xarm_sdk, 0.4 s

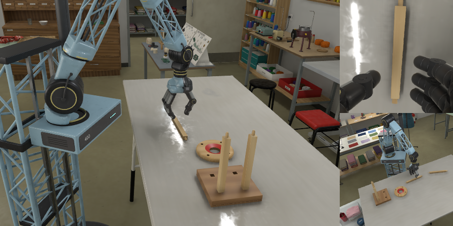R 402 372 1038, 2 -2 -100, -84 -54 0, 50, tips 0 -38 176, 30 36 179, 0 35 178, -30 36 178. Camera 777 -945 1683, -27 86 -43, 95 32 3
arm.set_servo_cartesian([402.3, 372.4, 1038.2, -179.9, -1.6, -57.3])
arm.set_gripper_position(279)
arm.move_thumb(0.0, -37.9, 176.1)
arm.move_index(30.3, 35.6, 178.6)
arm.move_middle(0.0, 35.4, 178.2)
arm.move_ring(-30.3, 35.6, 178.0)

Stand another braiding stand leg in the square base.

arm.set_servo_cartesian([398.0, 376.1, 1029.6, -179.8, 0.1, -57.4])
arm.set_gripper_position(283)
arm.move_thumb(0.0, -38.2, 176.0)
arm.move_index(30.3, 35.7, 178.6)
arm.move_middle(0.0, 35.8, 178.1)
arm.move_ring(-30.3, 35.7, 177.9)
